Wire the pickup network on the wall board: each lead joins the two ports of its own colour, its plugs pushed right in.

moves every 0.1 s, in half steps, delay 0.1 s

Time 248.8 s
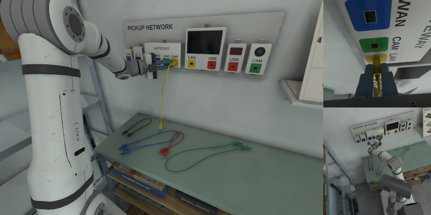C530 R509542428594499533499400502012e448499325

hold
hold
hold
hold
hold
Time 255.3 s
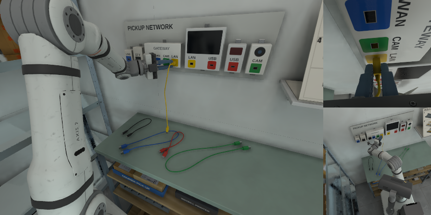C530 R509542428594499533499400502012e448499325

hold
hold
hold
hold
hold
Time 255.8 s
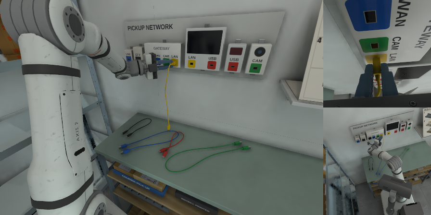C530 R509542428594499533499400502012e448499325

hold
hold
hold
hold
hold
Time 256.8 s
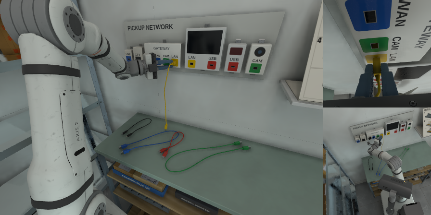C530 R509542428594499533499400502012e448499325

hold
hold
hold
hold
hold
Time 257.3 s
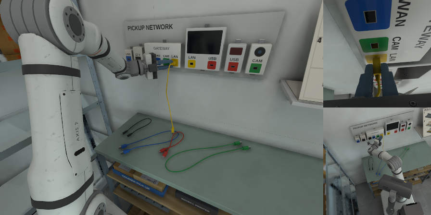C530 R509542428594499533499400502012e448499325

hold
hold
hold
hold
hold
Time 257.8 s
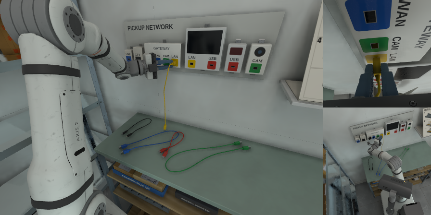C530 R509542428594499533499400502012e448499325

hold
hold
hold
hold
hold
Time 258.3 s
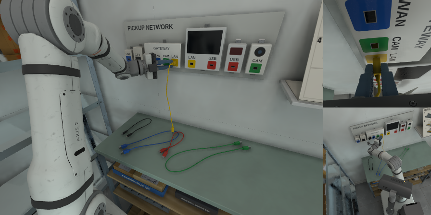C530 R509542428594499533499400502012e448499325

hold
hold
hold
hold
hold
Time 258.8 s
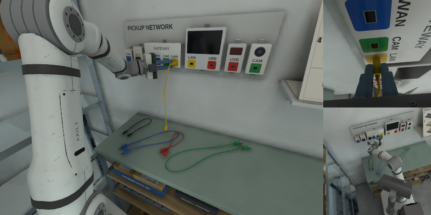C530 R509542428594499533499400502012e448499325

hold
hold
hold
hold
hold
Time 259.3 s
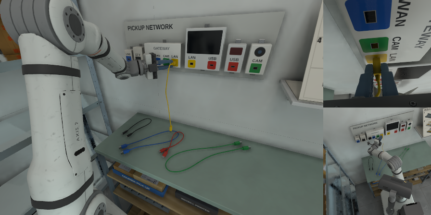C530 R509542428594499533499400502012e448499325

hold
hold
hold
hold
hold
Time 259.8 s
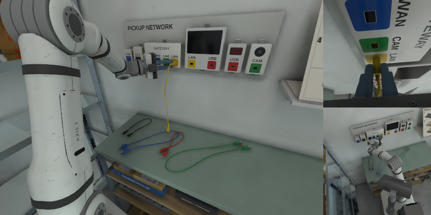C530 R509542428594499533499400502012e448499325

hold
hold
hold
hold
hold
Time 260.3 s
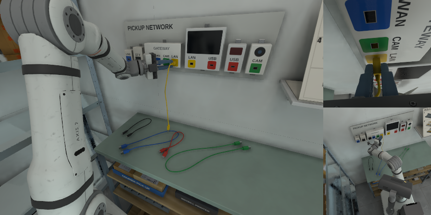C530 R509542428594499533499400502012e448499325

hold
hold
hold
hold
hold
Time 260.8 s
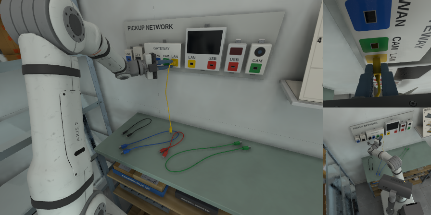C530 R509542428594499533499400502012e448499325

hold
hold
hold
hold
hold
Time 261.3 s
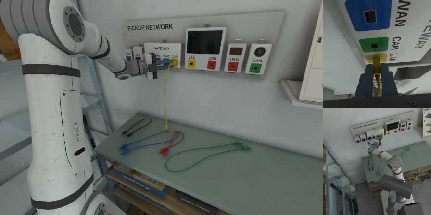C530 R509542428594499533499400502012e448499325

hold
hold
hold
hold
hold
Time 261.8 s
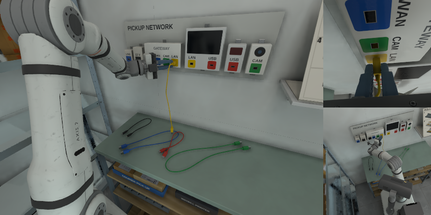C530 R509542428594499533499400502012e448499325

hold
hold
hold
hold
hold
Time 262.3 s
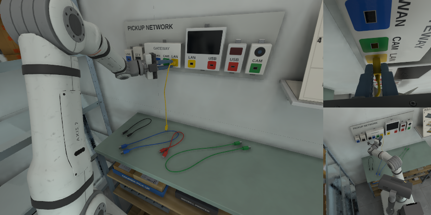C530 R509542428594499533499400502012e448499325

hold
hold
hold
hold
hold
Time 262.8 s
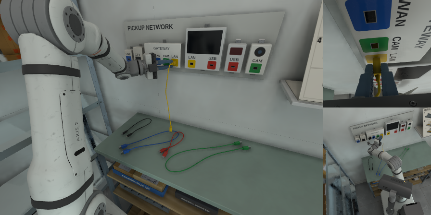C530 R509542428594499533499400502012e448499325

hold
hold
hold
hold
hold
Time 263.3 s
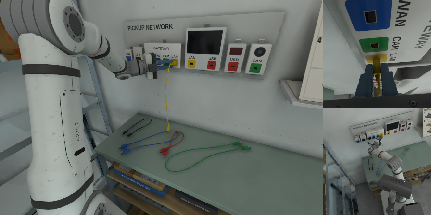C530 R509542428594499533499400502012e448499325

hold
hold
hold
hold
hold
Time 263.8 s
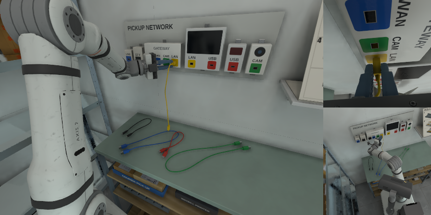C530 R509542428594499533499400502012e448499325

hold
hold
hold
hold
hold
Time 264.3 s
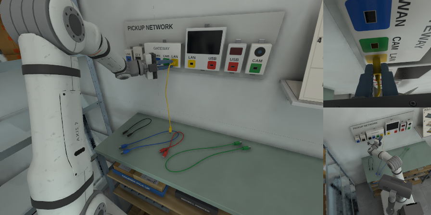C530 R509542428594499533499400502012e448499325

hold
hold
hold
hold
hold
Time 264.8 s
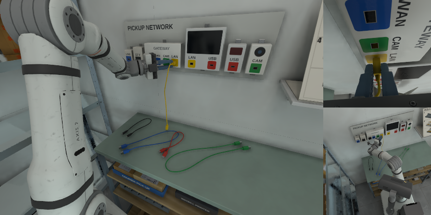C530 R509542428594499533499400502012e448499325

hold
hold
hold
hold
hold
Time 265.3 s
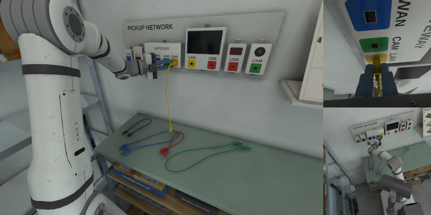C530 R509542428594499533499400502012e448499325

hold
hold
hold
hold
hold
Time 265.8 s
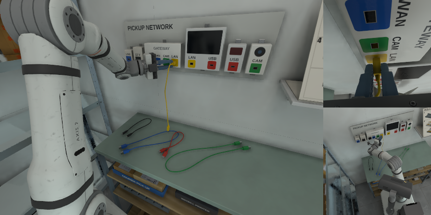C530 R509542428594499533499400502012e448499325

hold
hold
hold
hold
hold
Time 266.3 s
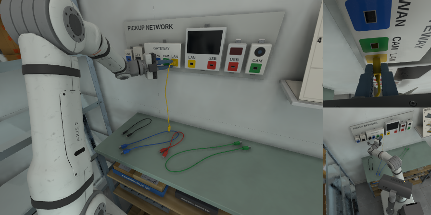C530 R509542428594499533499400502012e448499325

hold
R499500497500500500515
hold
hold
hold
hold
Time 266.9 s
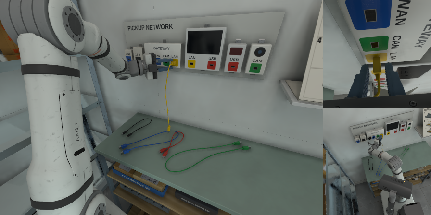C530 R509543428594499533499400502027e448499325

hold
R492498498
R481500493
R459504483497500501500
R443512475492500503500
R441530476480498508500
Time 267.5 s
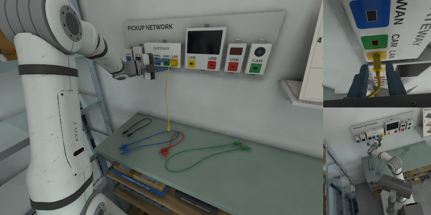C530 R505543427594500533499400503027e447499324

R447554481469498514515
R461576488457498520500
R473590492449496522500
R485598495446494525500
R492602494443494526500
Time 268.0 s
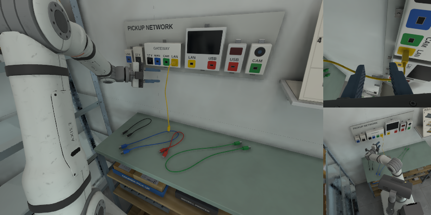C530 R493558422592521532510406532042e444498322

R496602494445494527500
R498600495446494525500
R498598490447494523500
R498598490446494525500
R497596488448492526500
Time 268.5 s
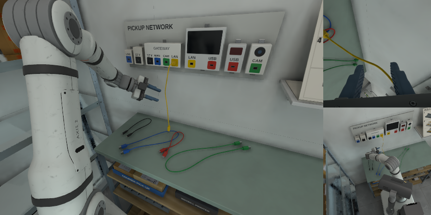C530 R492583420583553518525436572042e445501330

R500592487449492524500
R501590483449492524500
R505590485449492524500
R515584483457494521500
R523576484465496517500
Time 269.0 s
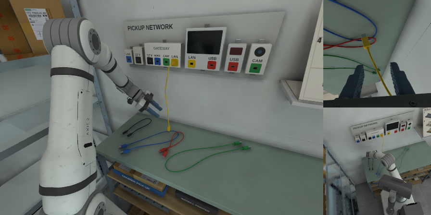C530 R492608416569572493529481594042e448509345

R524554487480496510500
R520532492491498505500
R509512495
hold
hold
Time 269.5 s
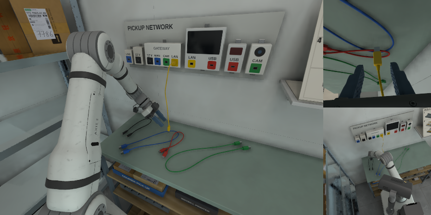C530 R497620413563575482527500596042e452515352

hold
R505504498
R512512497
R520520496501500498500
R525526494
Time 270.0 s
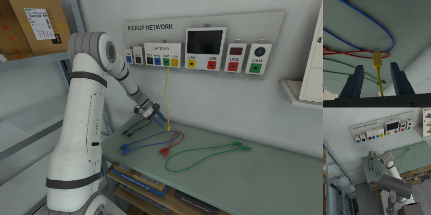C530 R499622413563575482527500596042e453515353

R523526493
R520524494
R515516496
R510510498
R505504498
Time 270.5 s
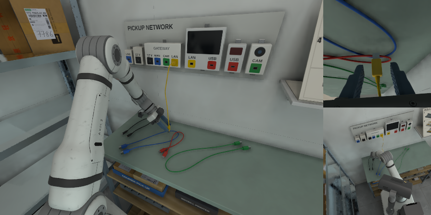C530 R504627412564575482527499596042e456517355

hold
hold
R500500500500500500460
R500500500500500500460
R500500500500500500460
R500498500500500500465
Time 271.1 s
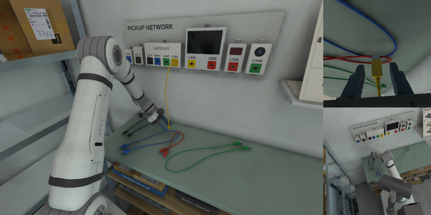C530 R504628412564575482527499596035e456518355

hold
hold
hold
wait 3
R496490494
R492478489503500499500
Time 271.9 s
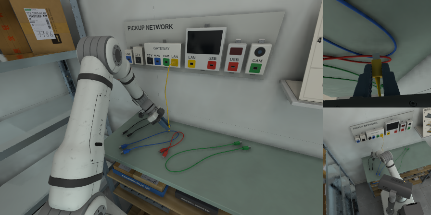C530 R504628412564575482527499596015e456518355

R484460483510498498500
R475446483521498499500
R467436486536496499500
R463432489550496502500
R465428490557496505500
